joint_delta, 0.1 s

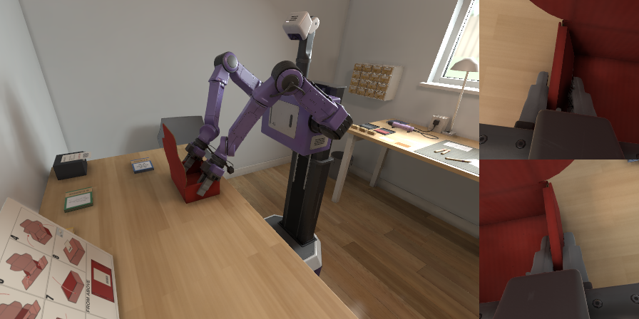R joints 133 3 21 111 -120 -32 139, 575 -131 40, 65 -1 -76, -1 -100 0, 13. L joints 133 -9 25 104 -99 -35 125, 576 74 42, 63 7 -77, -2 -99 -10, 27. Torso joints 685. Base. Camera 839 816 579, -46 -77 -45, -87 50 3

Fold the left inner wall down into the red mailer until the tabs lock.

R499495500496508506495487 L497477490490522480494473 B500500500
